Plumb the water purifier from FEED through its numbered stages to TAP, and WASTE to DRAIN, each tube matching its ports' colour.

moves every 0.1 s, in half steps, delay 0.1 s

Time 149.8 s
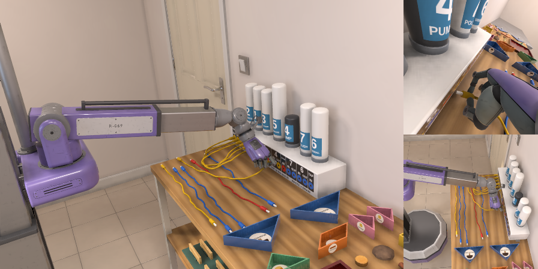C521 R544682595513597522547513413000t517536605i525556603m507533570r492529564l483531556e498626599

R507498503
hold
Rt504515489i496489493
Rt505517486i497487491
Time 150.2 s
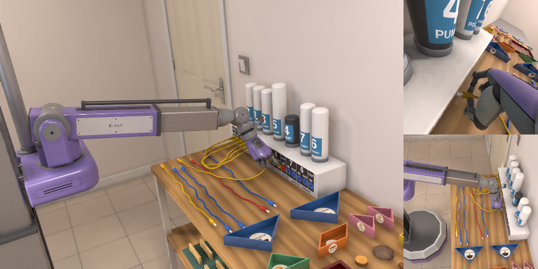C521 R545682596513597522547513413000t516537605i525556603m507533570r492529564l483531556e499626599

Rt506520484i498484489
Rt507522481i502481486
Rt507524479i505480484
Rt507526476i505478481
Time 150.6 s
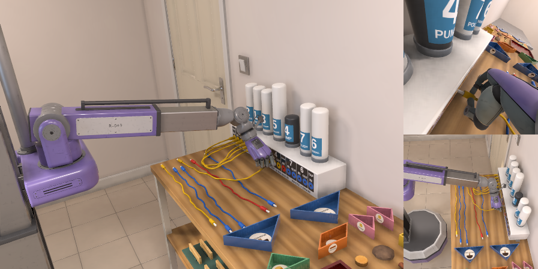C521 R545682596513597522547513413000t516537605i520557604m507533570r492529564l483531556e499626599

hold
R495498496i506478482
R488498493
R481500488
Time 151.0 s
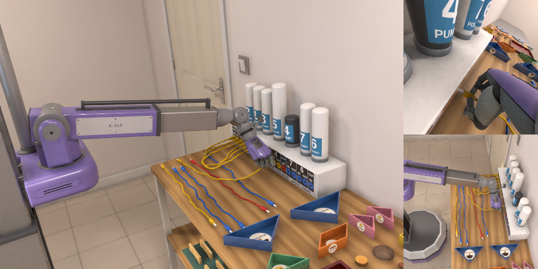C521 R544682595514597522547513413000t519537605i519557603m507533570r492529564l483531556e497626599

R480500490t502522481i504482487m500499499r500500498l501500500
R486498492t501518485i503486491m500499498r500499497l500500498
Rt501514488i502490494
Rt501513490i502491495r499500498l501500500
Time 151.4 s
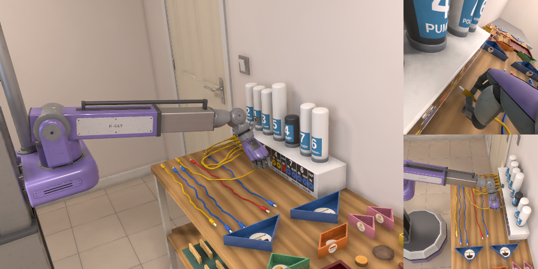C521 R542682594513597522547513413000t520537605i519557603m507532569r492529563l483531556e495626598

Rt500513490m500500501r499500500l501500501
hold
Ri501488493r500501500l500500502
hold
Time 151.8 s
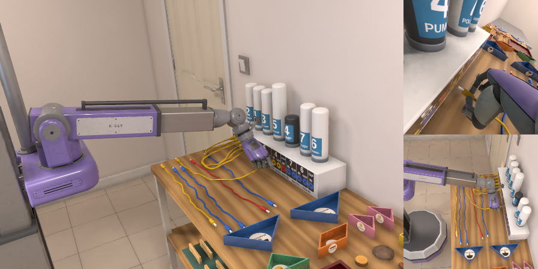C521 R542682594513597522547513413000t520537604i521558604m507532569r492528563l483531555e495626598

hold
R495496496i502490494m500501500l501500501
R488492493499502497500
R478484492500504496500
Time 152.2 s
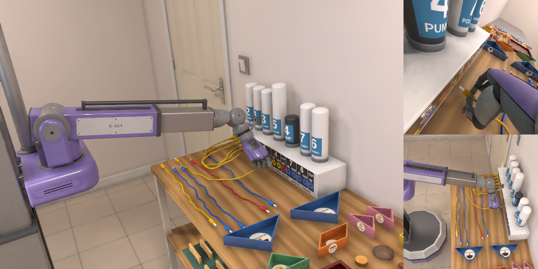C521 R541682594513597522547513413000t520537604i519558604m507532569r492529563l483531556e494626598

R465478491500506494500
R447472493501500492500
R428470498500492494500
R408472510500480496500
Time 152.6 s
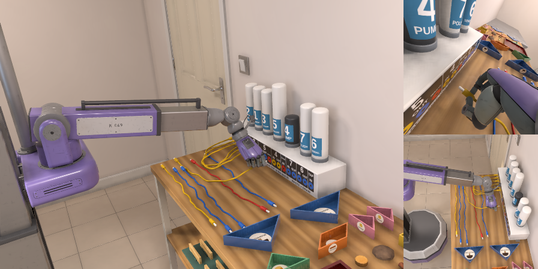C521 R534678593518596522546511412000t520537604i519558604m507532570r492529563l483531556e483622596

R396480521501470498500t501514490i503488493
R393494528501464498500t501517488i503485491
R399508530500462500500t501519485i504483488
R415522526500468500500t502522483i505481486
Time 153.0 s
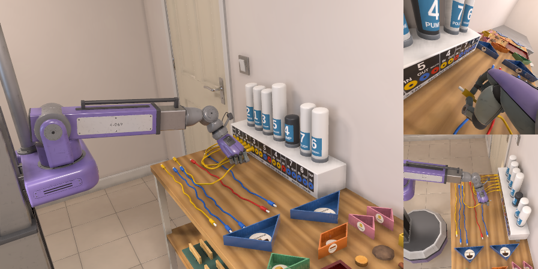C521 R515675597515596525563510423000t520537604i519558604m507532570r492529563l483531556e461621594

R435530518502474501500t502524480i505480484
R457534512502484501500t503526477i506478482
R474538507502490501500t503525479i505480484
R489538502t502522481i504482487
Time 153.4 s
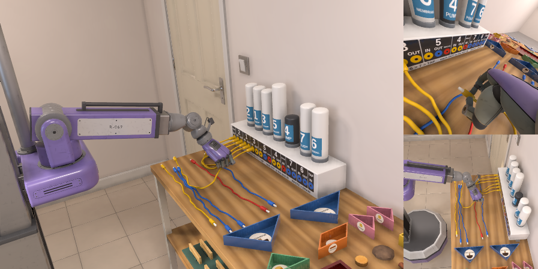C521 R504680600512596527574510433000t519537604i519557603m507532570r492529563l483531556e452624593

R496536499t501519485i503485490m500499499r500499498l501500499
R499530497t500514489i502489494
R499526497t501513490i502490495
R499518497r499500500l500500501
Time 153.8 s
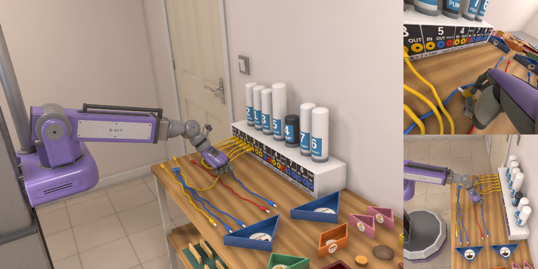C521 R502688601511595528575510434000t519537605i521558604m507532569r493528562l483531555e451631593

R501512498
Rt501513489i498489493m500501501
hold
hold
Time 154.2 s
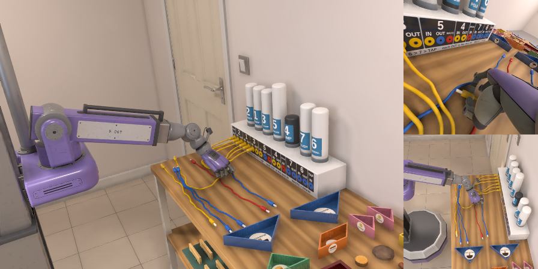C521 R502690601511595528575510434000t519537605i521558604m507532569r492528563l482531555e452632593

hold
Rt501510493i502492496l501500501
Rt500504498i500497499
Rt500499500i499500500l500500499
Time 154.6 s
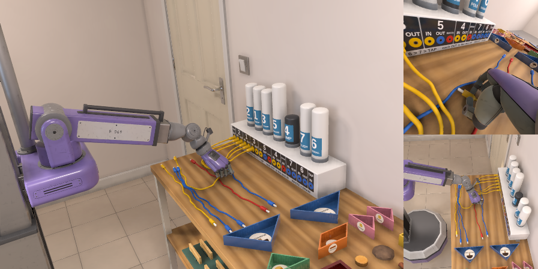C521 R502690601511595528575510434000t519537604i520558604m507532570r492528563l483531556e452632593

Ri499500500l500500499
Rt500499500i500501500l500500499
Rt500499500l500500501
Rt500497500i500503500m500500501r500500501
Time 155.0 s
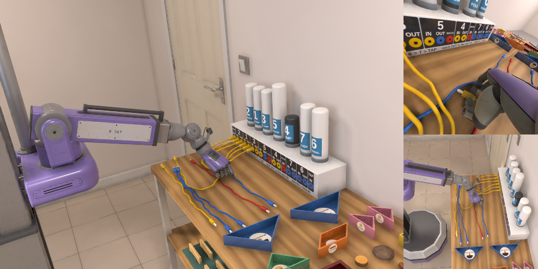C521 R502690601511595528575510434000t519535605i519560604m507533570r492528563l482531555e452632593

Rt499493500i499507500m500500503r500500503l501499504
Rt499492501i499507501m500501510r500501509l501499507
Rt499496499i499504500m500502509r500501507l500500507
Rt500500499m499502509r500501505l500502510
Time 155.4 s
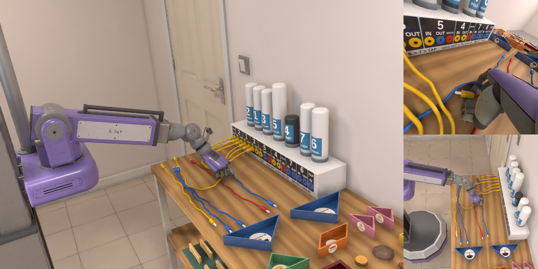C521 R502690601511595528575510434007t518528605i518567605m507533576r492529569l482530560e452632593

Rt500502499i500499500m499503508r500501503
Rm499502507r500501503l500501504
Rm500501504r500501503l500501502
Rm500501502r499501503l500501502
